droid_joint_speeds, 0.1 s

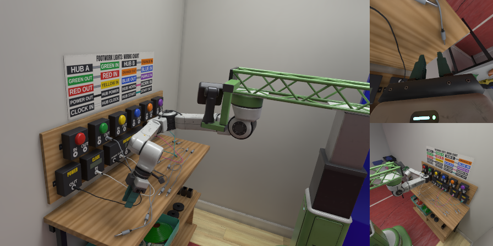R joints 4 82 -92 105 -118 76 -124, 677 400 116, 29 30 -91, -74 67 -1, 30. Torso joints 416. Base. Camera 210 1095 753, 32 -89 -33, -92 -37 9

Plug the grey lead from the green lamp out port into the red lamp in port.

[-0.22, -0.08, -0.10, -0.20, -0.02, -0.17, -0.23, 0.68, 0.003, 0.000, 0.000, 0.00]
